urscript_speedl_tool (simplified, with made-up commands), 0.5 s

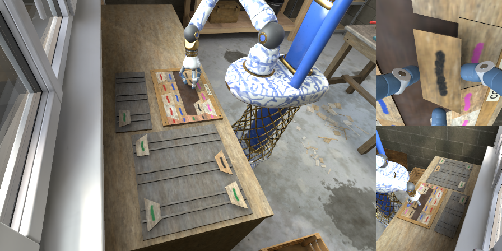R 89 745 945, 10 97 -22, 95 -16 -28, 56, tips 0 -31 145, 30 16 145, -37 21 147. Base. Camera 781, 7 76 65, 100 -10 0

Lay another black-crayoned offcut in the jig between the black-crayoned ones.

speedl(in_tool([0.008, -0.015, 0.017, 0.00, 0.00, 0.01]), a=5)
rq_move(159)
set_thumb([0.000, 0.000, 0.000])
set_index([0.000, 0.000, 0.000])
set_middle([0.000, 0.000, 0.000])
set_base([0.000, 0.000, 0.000])
